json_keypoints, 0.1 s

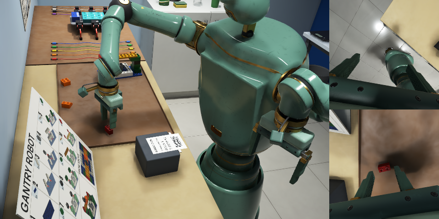R 531 -175 875, 1 1 -100, 4 -100 -1, 48. L 360 356 1038, 0 0 -100, 9 -100 0, 110. Base. Camera 943 635 1563, -52 -64 -57, -81 58 9
{"right": {"points": [530.0, -176.6, 995.5, 529.4, -141.3, 875.9, 532.2, -208.9, 875.1]}, "left": {"points": [359.9, 355.3, 1157.6, 366.1, 290.8, 1037.4, 354.0, 420.3, 1037.7]}, "base": [0.0, 0.0, 0.000]}

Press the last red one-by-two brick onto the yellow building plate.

{"right": {"points": [529.0, -177.1, 979.7, 527.3, -141.9, 860.2, 531.8, -209.3, 859.4]}, "left": {"points": [359.9, 355.2, 1157.6, 366.1, 290.7, 1037.5, 354.0, 420.2, 1037.8]}, "base": [-0.1, -0.1, 0.000]}
